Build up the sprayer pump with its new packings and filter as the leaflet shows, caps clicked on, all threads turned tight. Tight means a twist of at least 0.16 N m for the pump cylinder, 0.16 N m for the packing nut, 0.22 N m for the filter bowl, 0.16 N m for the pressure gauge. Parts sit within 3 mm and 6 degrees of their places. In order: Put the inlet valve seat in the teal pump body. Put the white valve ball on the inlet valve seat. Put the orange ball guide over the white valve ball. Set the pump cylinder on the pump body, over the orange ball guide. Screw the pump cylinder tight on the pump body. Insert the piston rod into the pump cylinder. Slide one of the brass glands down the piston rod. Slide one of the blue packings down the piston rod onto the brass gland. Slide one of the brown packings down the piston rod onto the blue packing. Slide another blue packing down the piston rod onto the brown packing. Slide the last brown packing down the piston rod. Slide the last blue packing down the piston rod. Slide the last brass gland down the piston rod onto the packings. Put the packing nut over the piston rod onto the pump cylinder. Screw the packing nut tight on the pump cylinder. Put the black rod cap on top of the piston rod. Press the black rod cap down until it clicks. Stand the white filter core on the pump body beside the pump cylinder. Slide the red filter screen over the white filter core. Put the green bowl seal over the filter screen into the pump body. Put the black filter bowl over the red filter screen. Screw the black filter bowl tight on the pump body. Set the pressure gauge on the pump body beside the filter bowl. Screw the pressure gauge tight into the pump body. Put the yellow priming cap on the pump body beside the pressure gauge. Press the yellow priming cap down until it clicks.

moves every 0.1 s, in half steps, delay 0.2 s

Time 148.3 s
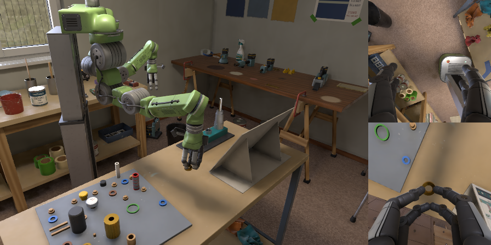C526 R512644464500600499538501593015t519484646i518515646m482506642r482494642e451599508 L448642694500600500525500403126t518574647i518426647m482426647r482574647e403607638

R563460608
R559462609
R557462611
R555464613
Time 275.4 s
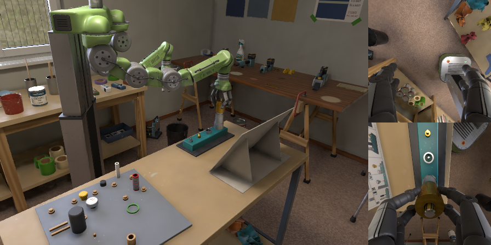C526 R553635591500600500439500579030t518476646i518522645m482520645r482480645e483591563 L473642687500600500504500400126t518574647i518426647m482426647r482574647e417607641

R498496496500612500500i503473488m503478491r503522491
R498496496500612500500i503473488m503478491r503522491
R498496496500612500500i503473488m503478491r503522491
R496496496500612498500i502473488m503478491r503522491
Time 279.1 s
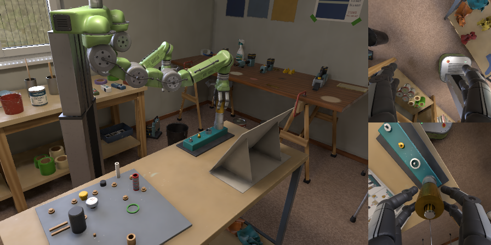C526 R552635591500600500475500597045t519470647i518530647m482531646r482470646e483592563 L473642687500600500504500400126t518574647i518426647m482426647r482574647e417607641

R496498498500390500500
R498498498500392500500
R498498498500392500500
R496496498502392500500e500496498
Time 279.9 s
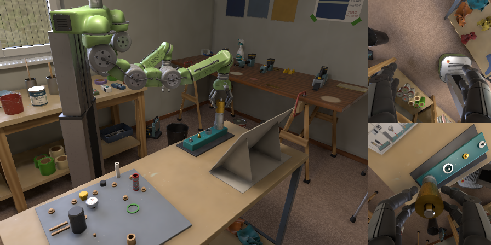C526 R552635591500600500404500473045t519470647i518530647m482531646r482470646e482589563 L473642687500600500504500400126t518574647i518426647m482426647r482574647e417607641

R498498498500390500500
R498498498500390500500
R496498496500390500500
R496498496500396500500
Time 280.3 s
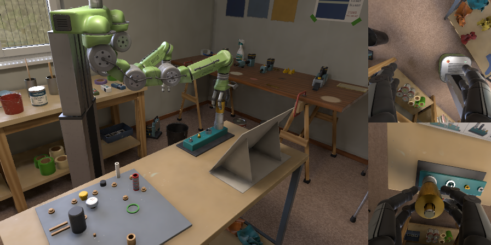C526 R552635591500600500452499412045t519470647i518530647m482531646r482470646e482586563 L473642687500600500504500400126t518574647i518426647m482426647r482574647e417607641

R496498498502408500500
R498498498502430500500
R498498498500464500500
hold
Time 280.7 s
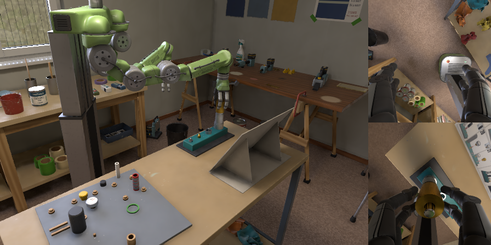C526 R552635591500600500520500402045t519470647i518530647m482531646r482470646e481582562 L473642687500600500504500400126t518574647i518426647m482426647r482574647e417607641

R496498498
hold
hold
Rt500505500i500495500m500496501r500504501
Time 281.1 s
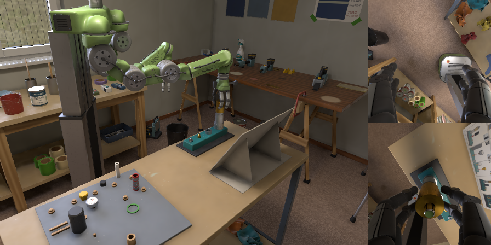C526 R552635591500600499529500404045t519470647i518530647m482531646r482470646e481581562 L473642687500600500504500400126t518574647i518426647m482426647r482574647e417607641

Rt500511500i500489500m500491501r500509501
Rt500506499i500493499m500489500r500511500
Rt500503500i500494500m500494500r500506500
Rt500503499i500497499m500498499r500502499
Rt500507498i500491498m500493498r500506498
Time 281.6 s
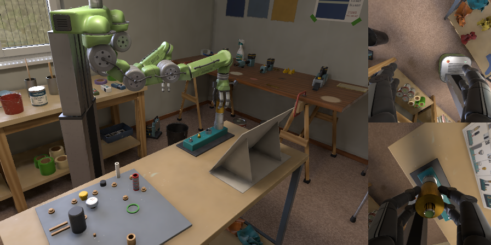C526 R552635591500600499529500404033t519476647i518525647m482524647r482476647e481582562 L473642687500600500504500400126t518574647i518426647m482426647r482574647e417607641

Rt500511497i500486496m500488496r500512496
hold
R498498498500512498500i500487496
R498498498500542498500
R498498498500574500500i500486495m500488496r500511496
R498498498502598500500i500487496m500489497r500510497
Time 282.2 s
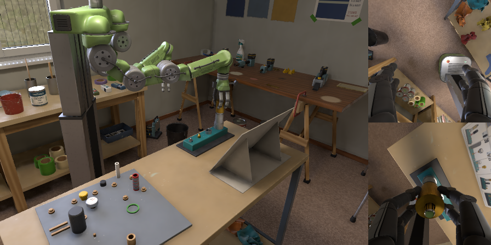C526 R552635591500600499523499403031t519477647i518523647m482523646r482479646e481582562 L473642687500600500504500400126t518574647i518426647m482426647r482574647e417607641

R498498496500612500500t499511496i500485495m500487496r500512496
R498498496500616500500t499512496i500483494m500486495r500513495
R498498496500618500500t500513496i500482494m500484495r500515495
R496496496500618500500
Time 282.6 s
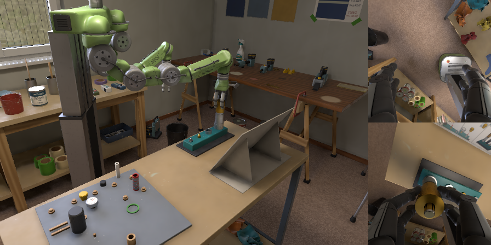C526 R552635591500600500463500407030t519477647i518523647m482522646r482479646e481585563 L473642687500600500504500400126t518574647i518426647m482426647r482574647e417607641

R496496496500618500500
R496498496500618500500m500485495
R496496496500616500500
R496496496500616500500
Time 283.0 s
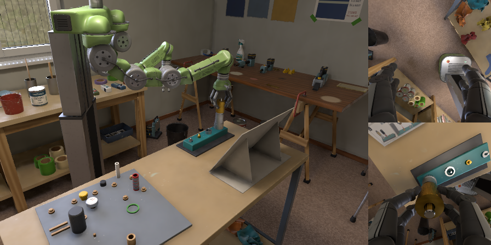C526 R552635591500600500403500477030t519477647i518523647m482522646r482479646e482588563 L473642687500600500504500400126t518574647i518426647m482426647r482574647e417607641

R496498496500618500500
R496496496500618500500
R494496496500618500500
R494498496500616500500
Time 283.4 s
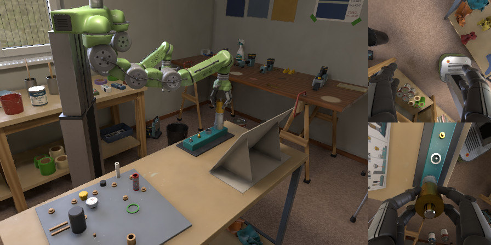C526 R553635591500600500419500558030t519477647i518522647m482522646r482479646e483591563 L473642687500600500504500400126t518574647i518426647m482426647r482574647e417607640

R494496497500616500500
R494496497500618500500
R494496497500618500500
R494496497502616500500
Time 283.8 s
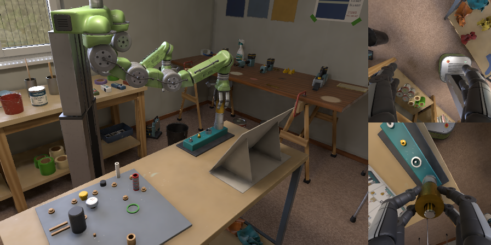C526 R553635591500600500490500599030t519477647i518523647m482522646r482479646e483593563 L473642687500600500504500400126t518574647i518426647m482426647r482574647e417607640

R494496497502616500500
R494496497500618500500
R494496497500618500500
R494496499500616500500
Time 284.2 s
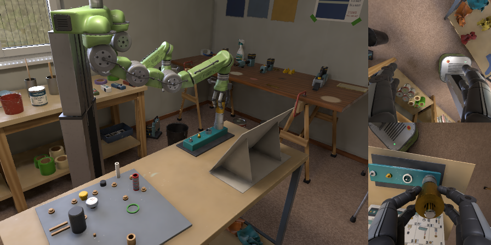C526 R553635591500600500568500573030t519477647i518523647m482522646r482479646e483594563 L473642687500600500504500400126t518574647i518426647m482426647r482574647e417607640

R494496499500612500500
R496496500500600500500
R496496500502576500500
R496496500502540500500
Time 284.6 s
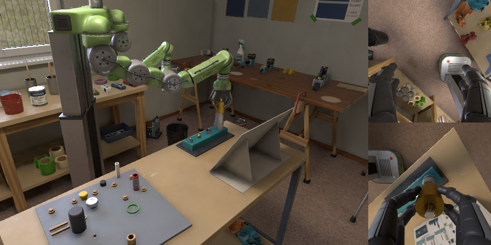C526 R552635591500600499600500500030t519477647i518523647m482522646r482479646e483594563 L473642687500600500504500400126t518574647i518426647m482426647r482574647e417607640

Rt499512496i500484495m500487496r500513496
Rt499510497i500487496m500490497r500511497
Rt499512496i500485495m500488496r500512496
Rt500507498i500491497m500492498r500508498
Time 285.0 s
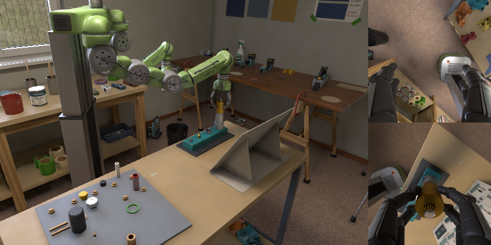C526 R552635591500600500597500474030t519477647i518523647m482522646r482479646e483594563 L473642687500600500504500400126t518574647i518426647m482426647r482574647e417607641

R496496500500498500500t500501500i500498500m500498500r500501500
Rt500499500i500501500m500501500r500499500
R496498500500496500500t500499500i500501500m500501500r500499500
R496498500500484500500t500498500i500502500m500501500r500498500
R496498498500458500500t500498500i500502500m500502500r500498500
R496498498500430500500t500494499i500506499m500506499r500493499
R496498498500408500500m500507499r500493499
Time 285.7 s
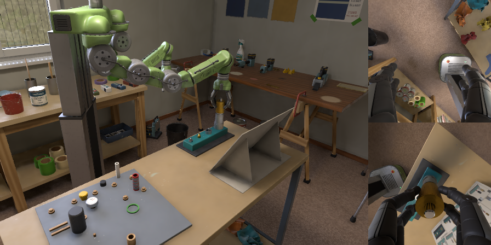C526 R552635591500600500597500477034t519475647i518525647m482525647r482477647e483594563 L473642687500600500504500400126t518574647i518426647m482426647r482574647e417607641

R496498498500396500500t500497500i500504500m500504500r500495500
R498498496500390500500i500501500
R496500496500390500500
R496498496502390500500
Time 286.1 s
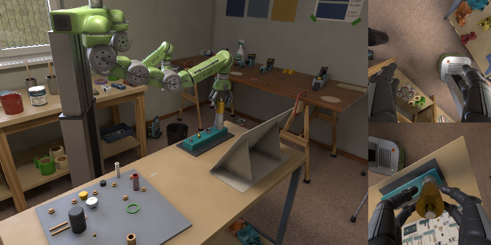C526 R552635591500600500595500530045t519470646i518530646m482530646r482470646e483594563 L473642687500600500504500400126t518574647i518426647m482426647r482574647e417607641

R496498498500390500500
R498498498500390500500
R496500498500390500500
R498496498500392500500
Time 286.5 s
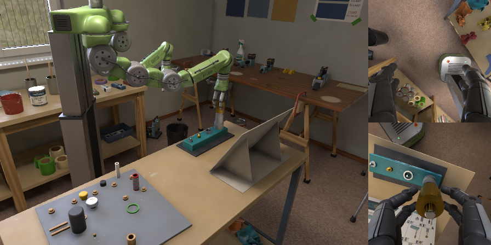C526 R552635591500600500545500589045t519470647i518531647m482531647r482469647e483593563 L473642687500600500504500400126t518574647i518426647m482426647r482574647e417607641

R496498498500390500500
R496498498500390500500
R496498496502390500500
R498496498502392500500
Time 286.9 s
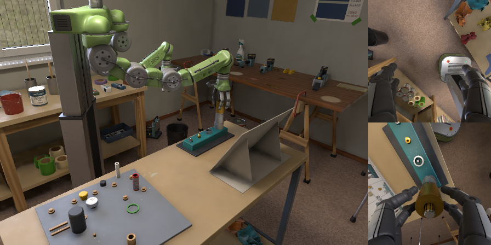C526 R552635591500600500468500595045t519470647i518531647m482531647r482469647e483591563 L473642687500600500504500400126t518574647i518426647m482426647r482574647e417607641

R496500498500392500500e500496500
R496498498500390498500
R498498498500390498500
R498498498500390500500
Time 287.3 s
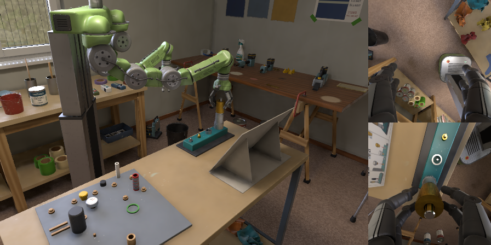C526 R552635591499600500410499544045t519470647i518531647m482531647r482469647e483590563 L473642687500600500504500400126t518574647i518426647m482426647r482574647e417607641

R496498498500390500500
R496498498500390500500
R496498498500390500500
R498498498500392500500
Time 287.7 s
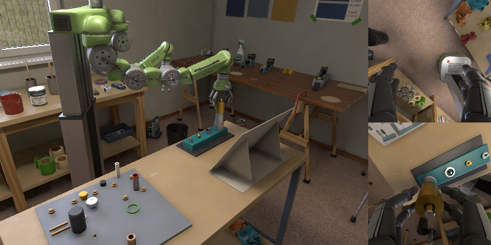C526 R552635591500600500410500457045t519470647i518531647m482531647r482469647e482588563 L473642687500600500504500400126t518574647i518426647m482426647r482574647e417607641

R498498498500392500500
R496498496500390500500
R496498498502394500500e498494498
R496498498502408500500
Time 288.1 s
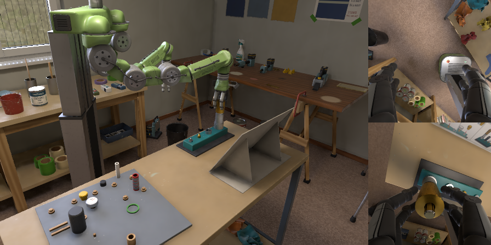C526 R552635591500600499467499405045t519470647i518531647m482531647r482469647e482584563 L473642687500600500504500400126t518574647i518426647m482426647r482574647e417607641

R498498498500430500500
R498498496500464500500
hold
hold
